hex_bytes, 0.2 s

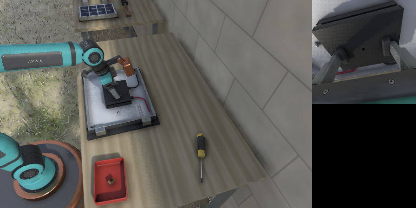R -176 678 686, 29 95 9, -29 0 96, 96. Camera 734, 2 75 66, 100 -3 0

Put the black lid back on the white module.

812801838800800800277
